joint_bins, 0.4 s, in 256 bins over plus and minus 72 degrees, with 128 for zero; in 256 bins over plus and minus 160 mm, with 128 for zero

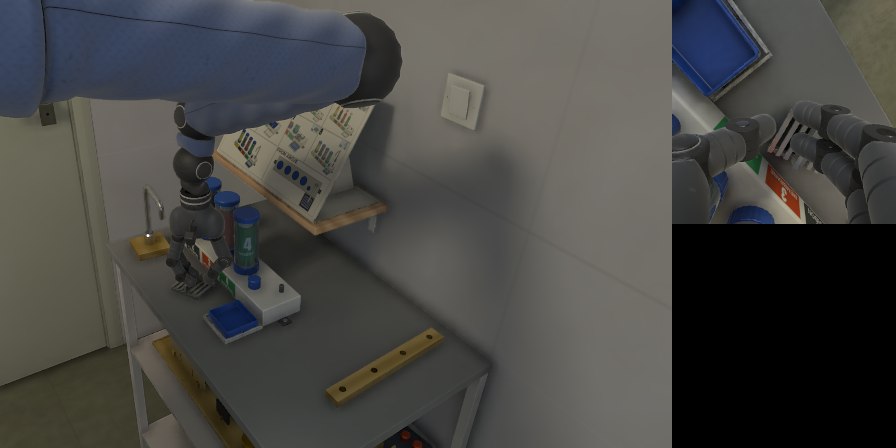R joints 81 28 -114 95 -64 -11 47, 717 -118 72, 1 -1 -100, -35 94 -1, 13, tips 0 -18 176, 15 17 178, -15 17 178. Torso joints 917. Base. Camera -124 -708 814, 81 28 -51, 37 -92 8

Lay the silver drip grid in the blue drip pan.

126 123 133 119 125 131 153 22 128 128 128 128 128 128 128 128 128 128 128 128 128
